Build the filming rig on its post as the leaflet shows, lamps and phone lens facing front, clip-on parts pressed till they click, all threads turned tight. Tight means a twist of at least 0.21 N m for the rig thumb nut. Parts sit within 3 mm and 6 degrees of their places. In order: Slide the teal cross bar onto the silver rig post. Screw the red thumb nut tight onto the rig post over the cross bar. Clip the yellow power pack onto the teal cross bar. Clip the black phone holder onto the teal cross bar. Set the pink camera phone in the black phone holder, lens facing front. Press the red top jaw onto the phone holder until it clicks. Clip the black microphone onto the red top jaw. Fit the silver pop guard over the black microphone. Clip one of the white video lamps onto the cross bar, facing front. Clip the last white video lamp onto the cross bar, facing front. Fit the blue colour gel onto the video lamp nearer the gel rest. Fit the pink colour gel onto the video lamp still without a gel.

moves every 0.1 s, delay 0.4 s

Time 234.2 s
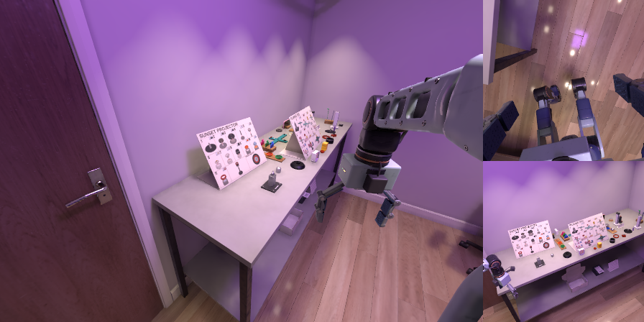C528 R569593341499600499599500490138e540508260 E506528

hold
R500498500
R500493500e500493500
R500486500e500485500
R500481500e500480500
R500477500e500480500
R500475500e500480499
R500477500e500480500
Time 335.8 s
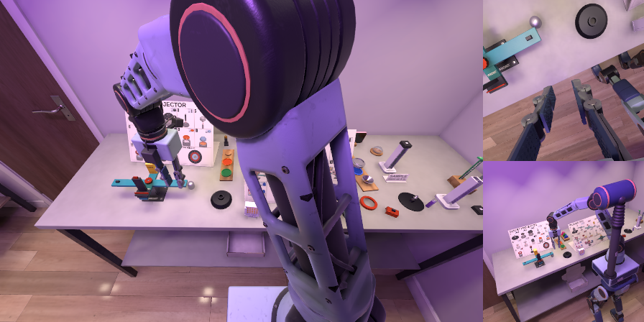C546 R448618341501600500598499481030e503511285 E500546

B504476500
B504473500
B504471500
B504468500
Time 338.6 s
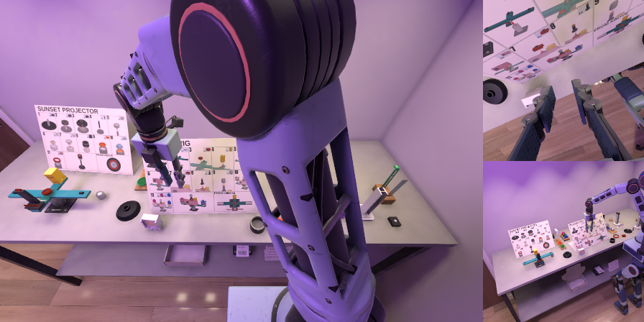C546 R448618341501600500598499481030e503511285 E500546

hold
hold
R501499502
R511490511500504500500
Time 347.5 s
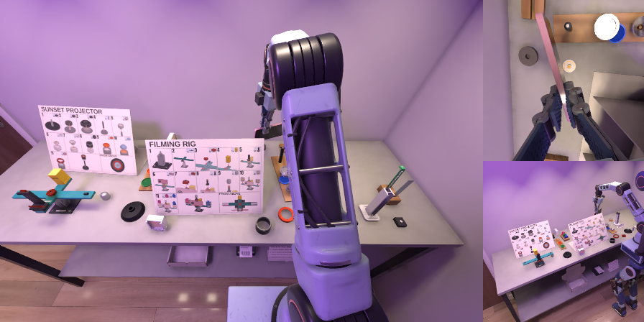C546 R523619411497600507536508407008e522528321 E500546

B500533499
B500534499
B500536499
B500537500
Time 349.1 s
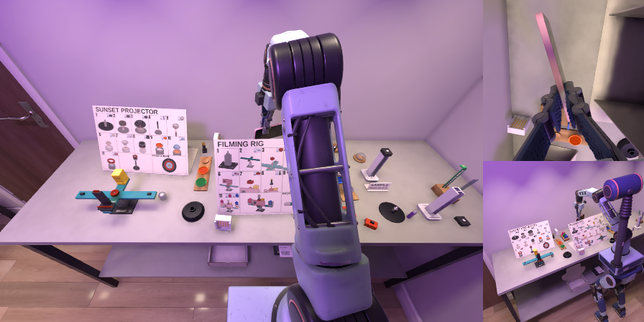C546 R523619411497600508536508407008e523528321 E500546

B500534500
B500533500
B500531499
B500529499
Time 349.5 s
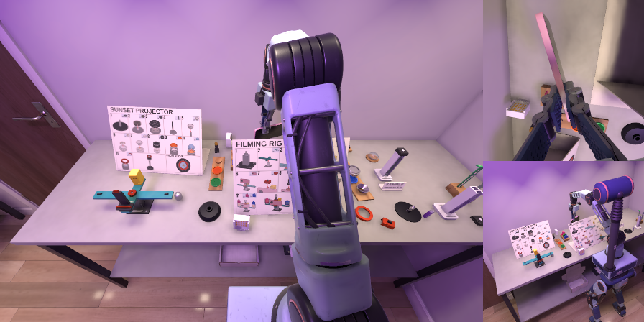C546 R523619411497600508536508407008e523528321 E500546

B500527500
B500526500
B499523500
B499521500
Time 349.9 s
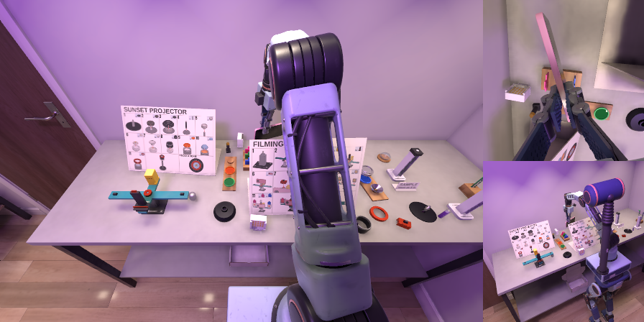C546 R523619411497600508536508407008e523528321 E500546

B500519500
B500516500
B500514500
B500512499
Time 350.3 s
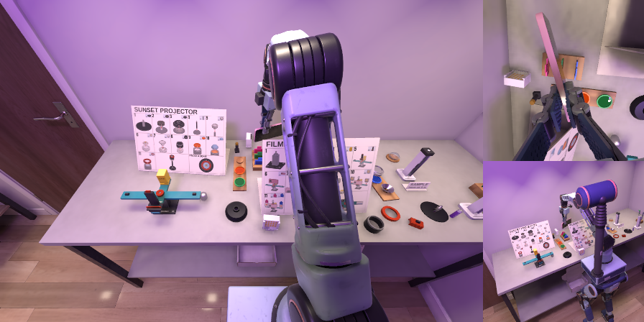C546 R523619411497600507536508407008e523528321 E500546

B500509499
B500506500
hold
hold
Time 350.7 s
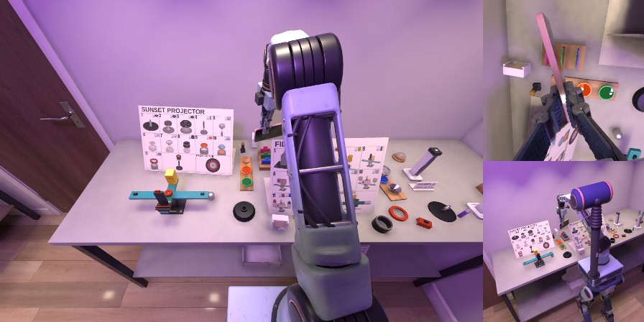C546 R523619411497600507536508407008e522528321 E500546

hold
R487493488500489500500
R472486476501477500500
R463481468501469499500
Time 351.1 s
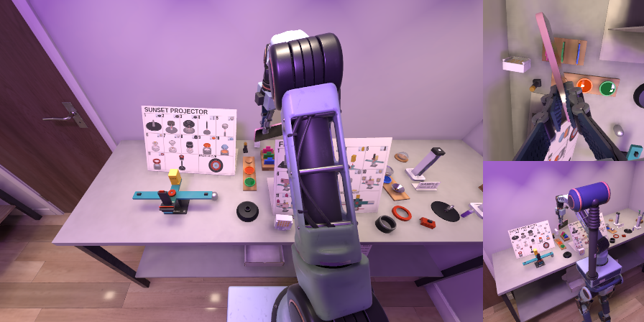C546 R523619411497600508536508407008e523528321 E500546

R462481467501465499500
R463483468500463499500
R463484468500461499500
R464487469500462499500
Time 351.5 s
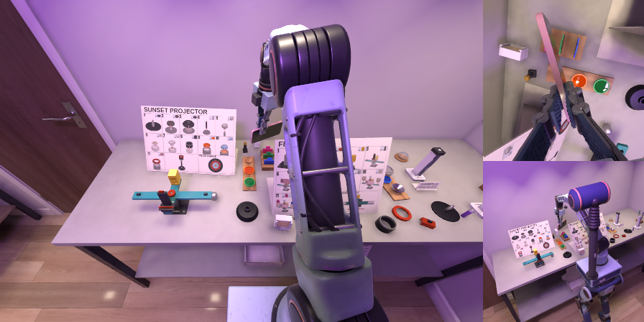C546 R517616406495600508551509415008e522524316 E500546

R466491470500463499500
R466494470500461499500
R466497471501462498500
R465499470501462498500
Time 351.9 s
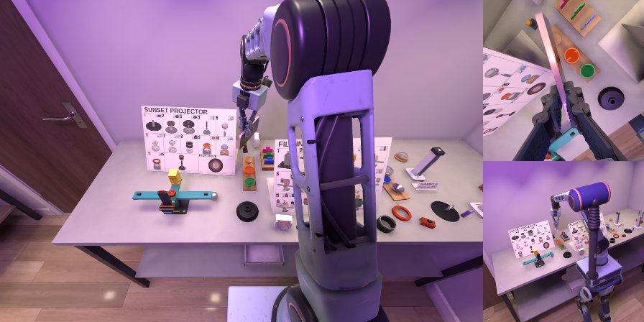C546 R501609392493600506589509456008e521515304 E500546

R466500470501462498500
R466501470501461498500
R465501470501462498500
R464500469500462498500
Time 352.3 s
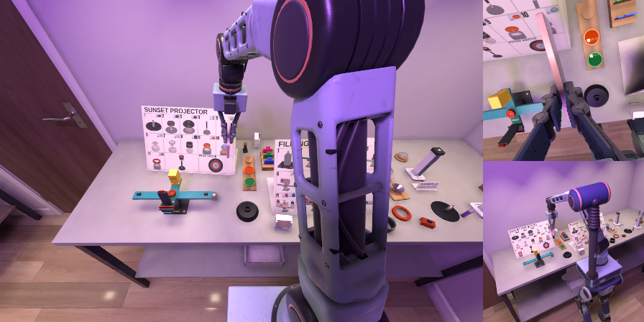C546 R486606379492600503599507512008e521511297 E500546

R464501468500463498500
R463501468501464498500
R463501468501465498500
R467501471501471499500
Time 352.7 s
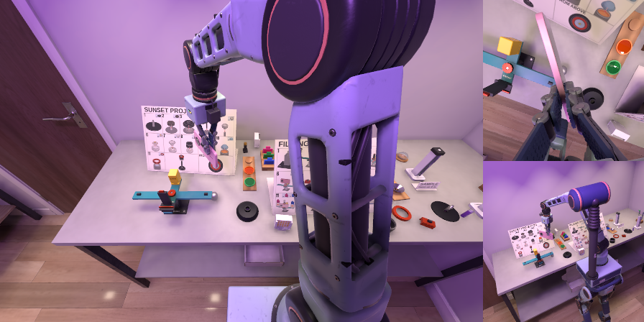C546 R471606365495600501576504565008e519510293 E500546

R471502475500476499500
R479503481500482499500
R484503486500488500500
R492502493500494500500
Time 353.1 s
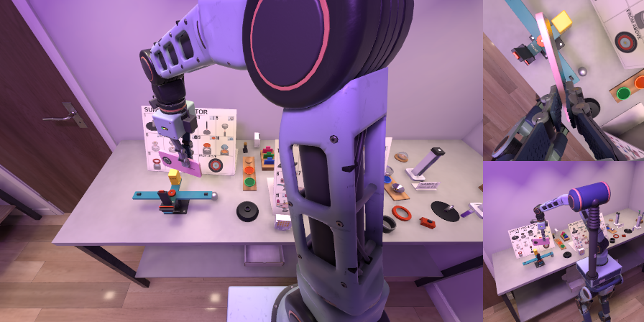C546 R456607351498600500530501595008e515510291 E500546

hold
R500499500500500501500
R500499500
hold
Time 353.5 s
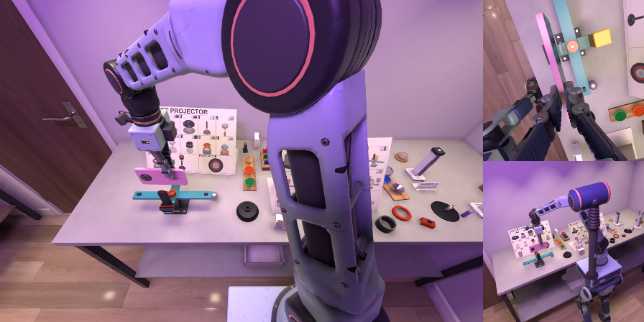C546 R446608342500600500501500600008e512511291 E500546

R499501499
R495510492
R492521484
R493530488
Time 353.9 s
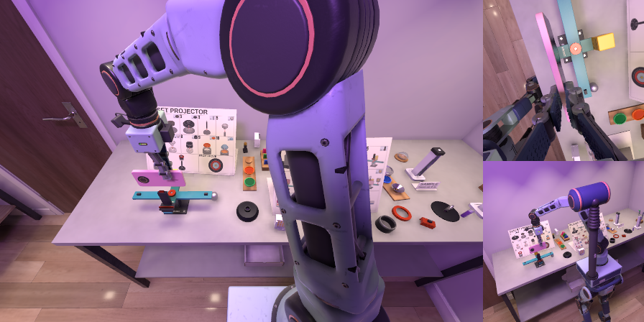C546 R445609342500600500499500600008e511511291 E500546

R498532497
R501530501499499500500
R501525501
R500519500
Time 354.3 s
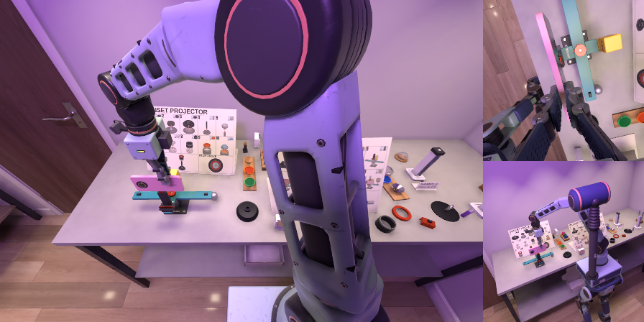C546 R443613338500600500500500600008e510511291 E500546

R499513500
R500508500
R500505500
R500504500
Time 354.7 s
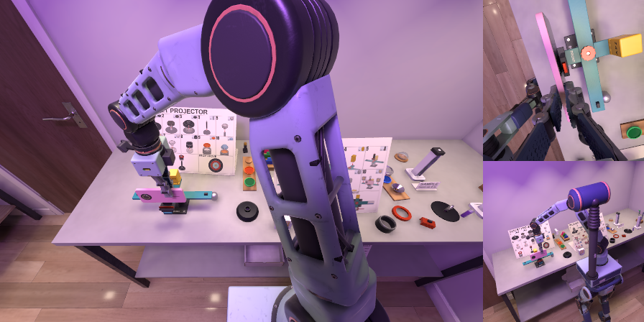C546 R443627338500600499499501600008e507514295 E500546

R500504500
hold
hold
R500488500
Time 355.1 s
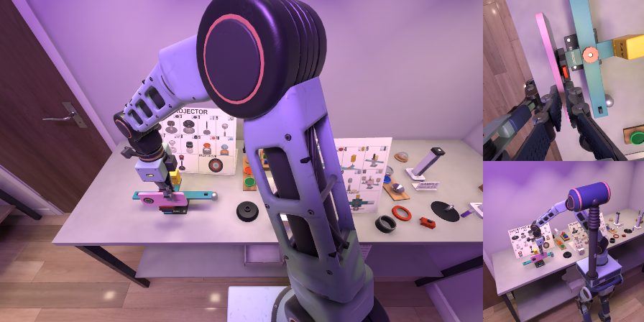C546 R442631337500600499499501600008e505516297 E500546

R500473500
R500463499
R500463499
R500467501
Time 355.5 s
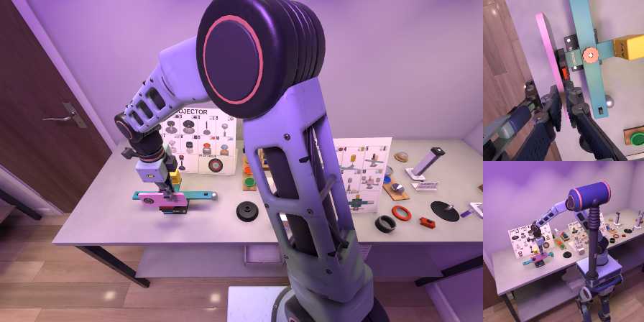C546 R443632337500600499499501600008e506515297 E500546

R501473502
R500480506501501500500
R499487508
R499494506500500500500
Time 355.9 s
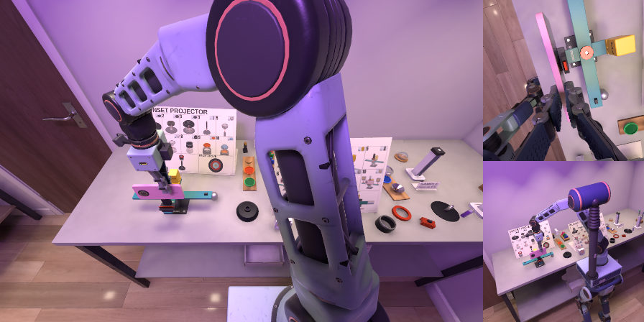C546 R442618337500600500499500600008e509512293 E500546

R500498503
hold
hold
R501513494
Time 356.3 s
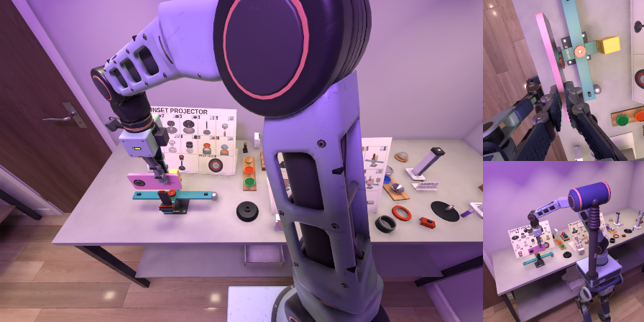C546 R442609340500600500499500600008e510511291 E500546

R501526489
R500532492
R500531498
R500528501
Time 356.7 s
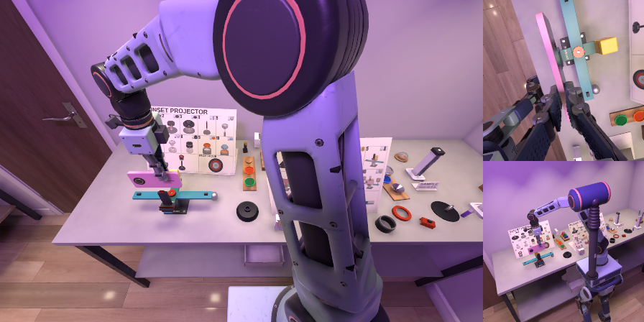C546 R442609340500600500499500600008e510511291 E500546

R500524501
R500518500
R500513500
R500508500500500501500
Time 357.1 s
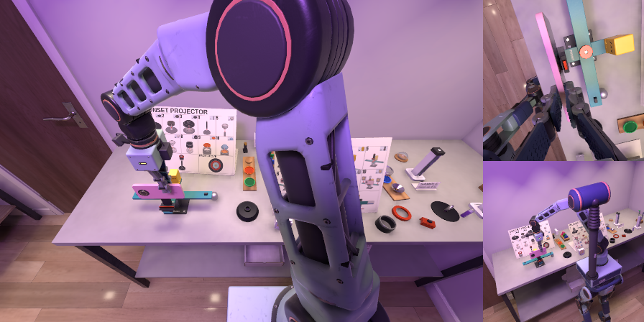C546 R443621337501600500499500600008e508513293 E500546

R500505500
R500504500
R500504500
hold
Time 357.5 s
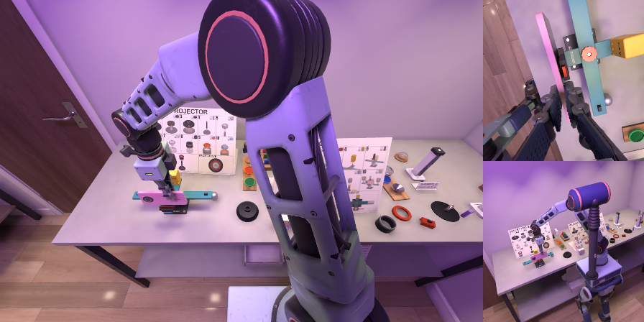C546 R443630338500600500499500600008e506515296 E500546

hold
hold
R500501499
R500503500
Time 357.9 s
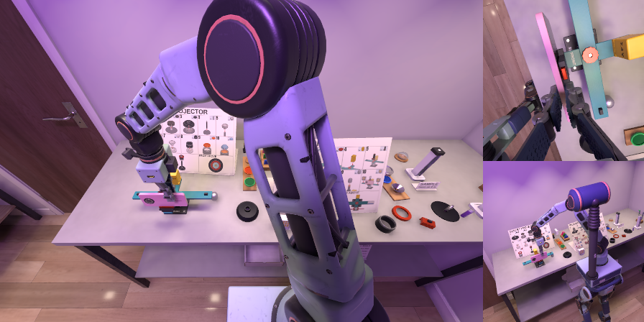C546 R443633338500600500499500600008e505516297 E500546

R500502500
hold
hold
hold
R500501500
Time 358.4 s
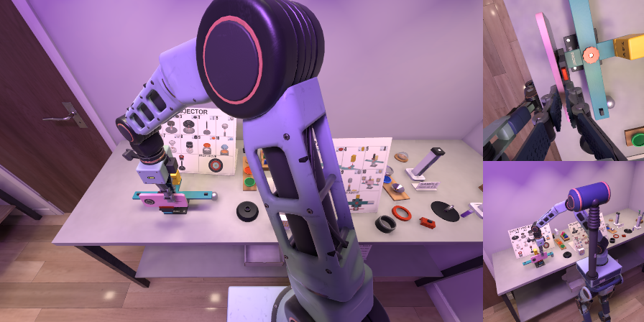C546 R443633338500600500499500600008e505516298 E500546

hold
R500501500
hold
hold
R500500500
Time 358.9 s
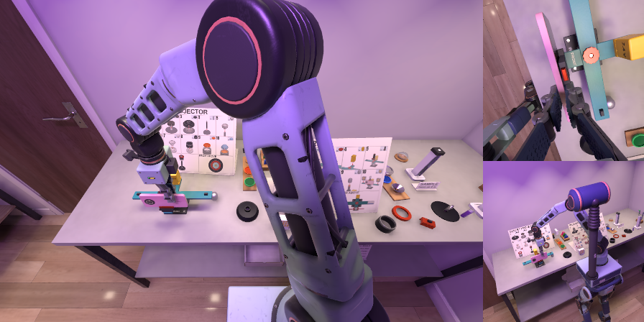C546 R443634338500600500499500600008e505516298 E500546

hold
hold
hold
R500500500500500500512
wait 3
R500493500
R500477500
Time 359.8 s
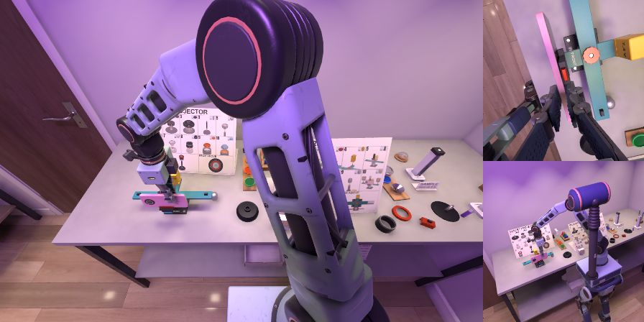C546 R443634338500600500499500600015e505516298 E500546

R500459500500500500519
R500446500
R500440500499501499500
R501436500499503499500
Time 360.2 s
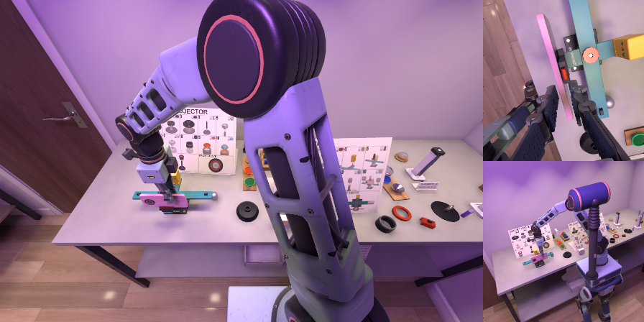C546 R443631337500600500499500600020e505516297 E500546

R510443502500508500500
R532461505500516500500
R552479512499524500500
R559493522499528500500
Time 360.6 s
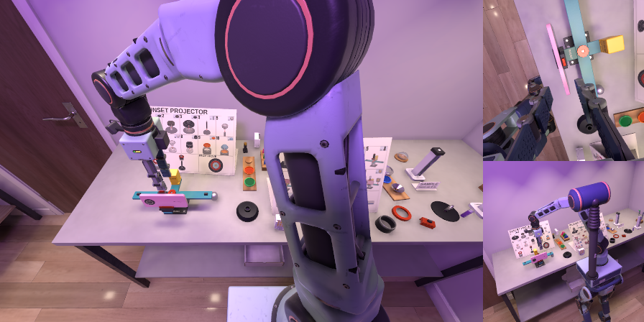C546 R442607338500600500500500600039e510511291 E500546

R558499530499530499500
R558501534499530499500
R559501534500529499500
R559500531500527499500
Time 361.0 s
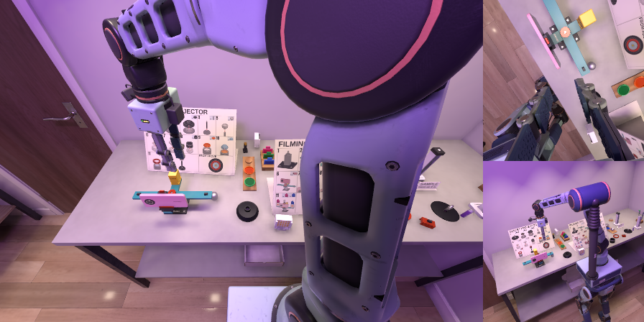C546 R458592341499600500527500596039e519506282 E500546

R560499527500526499500
R561500523500525499500
R564500520501524499500
R564500515501523500500
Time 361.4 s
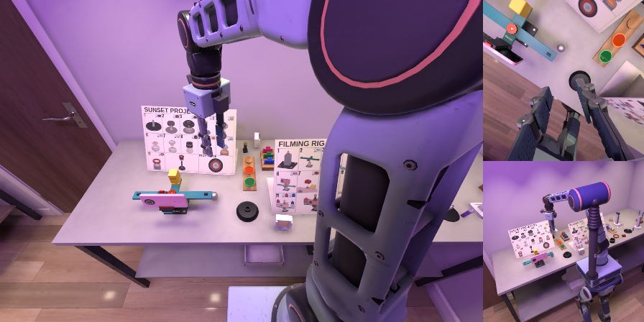C546 R483592356499600499567501575039e525504281 E500546

R564500510500523500500
R565500507500523499500
R567500503500523499500
R567500498500523499500
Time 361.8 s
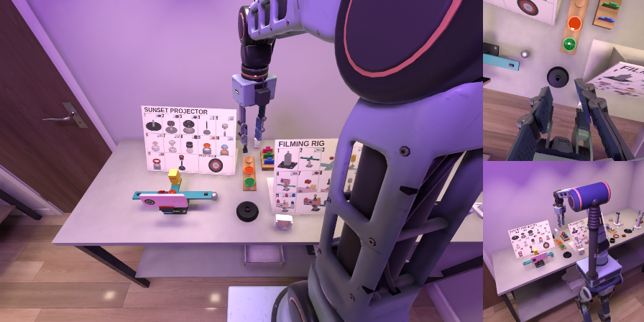C546 R511592366499600500590501545039e529504282 E500546

R565500494500522499500
R564500490500523499500
R564500486500524499500
R564500482500525499500
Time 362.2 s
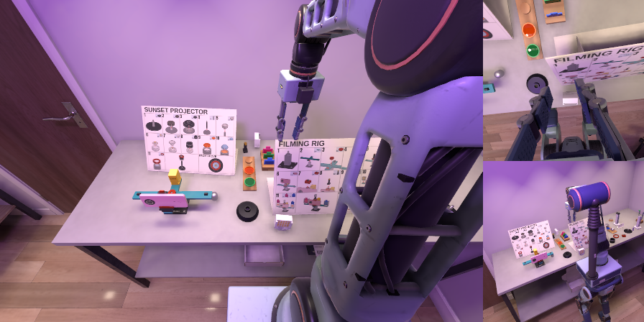C546 R540592368499600500599501511039e534504283 E500546

R562500478500526499500
R561501473500527499500
R558500470500528499500
R557500466500530500500
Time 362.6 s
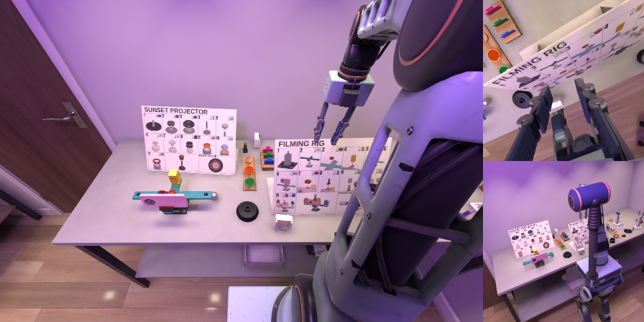C546 R571592363499600500595501470039e540505283 E500546

R555500464500532500500
R554500464500534499500
R557500467499536499500
R560500475499536499500
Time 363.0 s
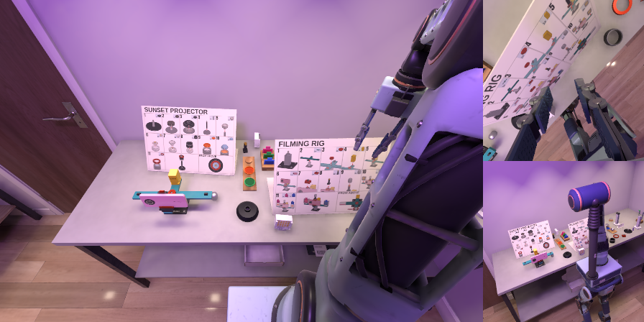C546 R594592352499600500578501437039e544505282 E500546

R563501485500533499500
R565500491500531499500
R566500495500528499500
R566501498500526499500
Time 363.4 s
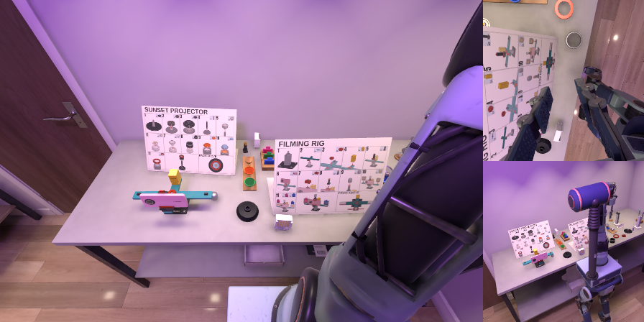C546 R623592336499600500529501404039e553507286 E500546

R563502499500524499500
R559503499500521499500
R553506499501519499500
R538525499501515499500
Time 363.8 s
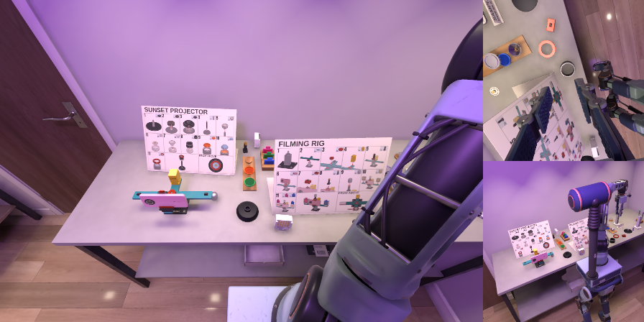C546 R648592334499600500490500401039e566516296 E500546

R521547500501512499500
R508560503501507499500
R502564503
R500565502
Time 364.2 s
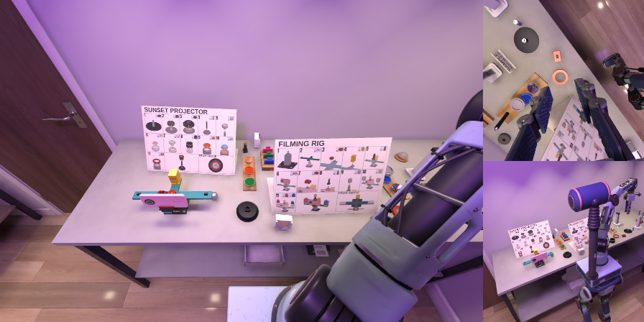C546 R672595333499600500459499409039e590535301 E500546

R499564501
R500559500e502516512
R500553501
R499546501
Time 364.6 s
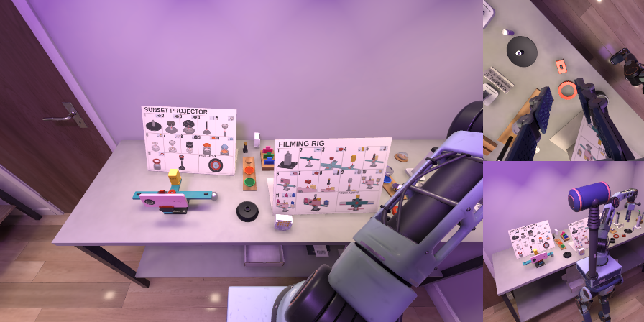C546 R676621333499600500451500413039e594542304 E500546

R499538500
R500530500
R500523500
R500513500
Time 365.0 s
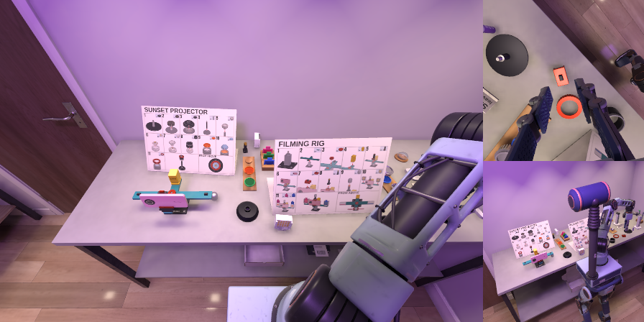C546 R676646334499600500451500413039e596550309 E500546

R500505500
hold
hold
R500511503
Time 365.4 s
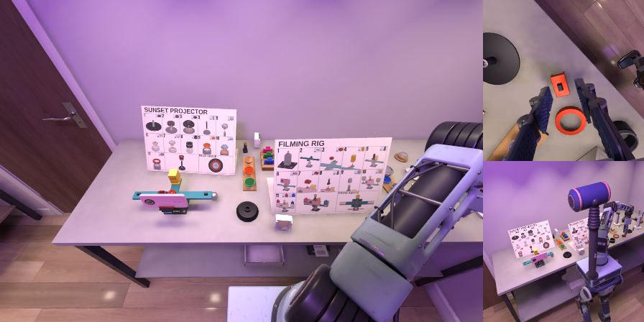C546 R676659333500600500451500413039e598556310 E500546

R500522506500499500500
R500522505
R501515502
R500507500
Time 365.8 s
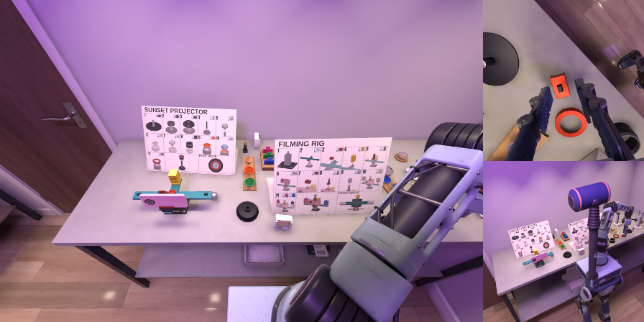C546 R676661334500600500451500413039e599557311 E500546

hold
hold
R500499500500500500461
hold
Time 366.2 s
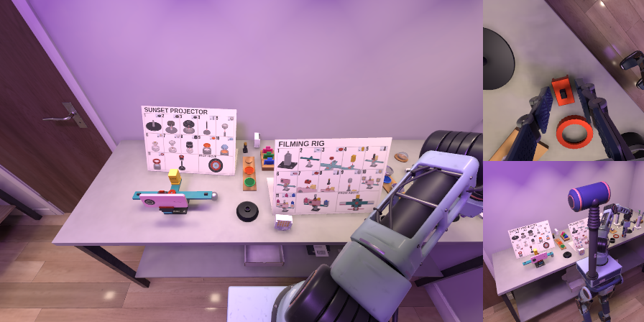C546 R676668335500600500452500412039e600562312 E500546

hold
hold
hold
hold
